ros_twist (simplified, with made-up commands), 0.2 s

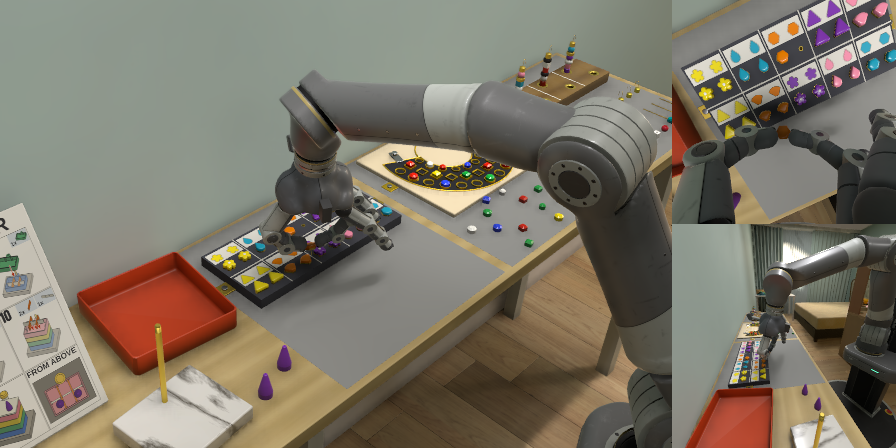R 625 -145 73, 8 -18 -98, -77 -63 6, 12, tips 0 -20 158, 30 113 166, 0 16 160, -30 113 166. Base. Camera 217 899 939, 27 -76 -59, -93 -37 5

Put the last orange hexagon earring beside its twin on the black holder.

twist: {linear: {x: 0.111, y: -0.218, z: -0.003}, angular: {x: -0.63, y: -0.40, z: -1.11}}
gripper: {position: 0.000}
thumb: {thumb_x: 0.000, thumb_y: 0.000, thumb_z: 0.000}
index: {index_x: 0.000, index_y: 0.000, index_z: 0.000}
middle: {middle_x: 0.000, middle_y: 0.000, middle_z: 0.000}
ring: {ring_x: 0.000, ring_y: 0.000, ring_z: 0.000}
cmd_vel: {linear: {x: 0.000, y: 0.000}, angular: {z: 0.00}}
